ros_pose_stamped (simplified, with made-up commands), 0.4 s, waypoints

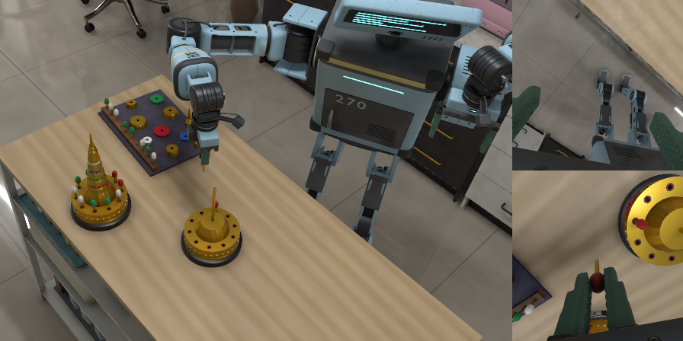R 468 -364 207, 0 0 -100, 82 58 0, 15. L 364 234 427, 0 0 -100, 0 -100 0, 110. Base. Camera 1525 57 1356, -67 -17 -72, -34 94 9
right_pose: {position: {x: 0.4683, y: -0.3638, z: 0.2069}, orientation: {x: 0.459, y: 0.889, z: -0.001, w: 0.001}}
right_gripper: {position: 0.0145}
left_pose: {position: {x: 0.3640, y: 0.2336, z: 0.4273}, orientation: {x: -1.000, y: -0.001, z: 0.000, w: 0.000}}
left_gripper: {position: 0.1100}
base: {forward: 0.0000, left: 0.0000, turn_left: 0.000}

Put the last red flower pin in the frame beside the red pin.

right_pose: {position: {x: 0.5138, y: -0.2836, z: 0.1769}, orientation: {x: 0.400, y: 0.917, z: 0.002, w: 0.000}}
right_gripper: {position: 0.0000}
left_pose: {position: {x: 0.3634, y: 0.2344, z: 0.4263}, orientation: {x: -1.000, y: -0.001, z: 0.000, w: 0.000}}
base: {forward: -0.0001, left: 0.0000, turn_left: 0.000}
